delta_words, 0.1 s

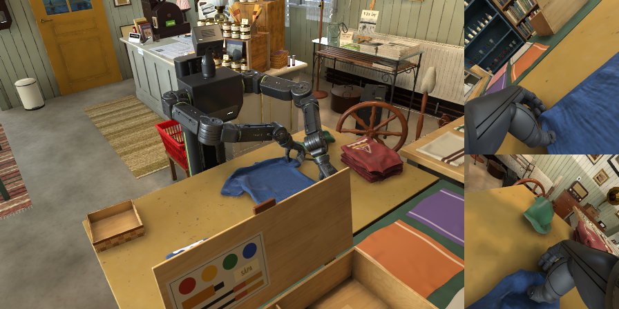R 221 874 1376, 0 100 0, 92 0 40, 36, tips 12 13 104, 17 62 105, 4 62 105, -10 62 102, -23 65 92. L 315 875 1127, 0 100 0, -51 0 86, 36, tips 12 -14 104, 17 -63 106, 4 -62 105, -11 -62 103, -23 -62 91. Base. Camera 888, -4 52 86, 100 8 0

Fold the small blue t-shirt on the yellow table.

R left 3 down 3 near 2 tipaway 0 close 8t501504500i500496500m500495500r500495500l500496500 L left 1 down 2 away 3 tipaway 0 close 9t501496500i501506500m500505500r500506500l500505500 B500500500
